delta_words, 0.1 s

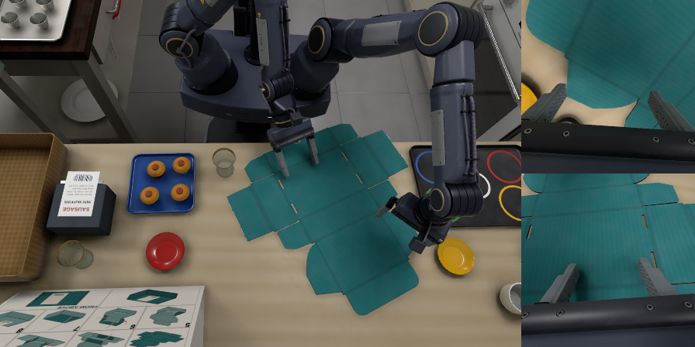R 147 852 408, 34 64 -69, -90 0 -44, 80. L 384 824 232, -4 100 3, -79 -5 61, 110. Base. Camera 875, 4 91 41, 100 -5 0

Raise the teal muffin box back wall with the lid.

R down 13 tipaway 0 L right 5 up 2 near 11 cw 7 B500500500
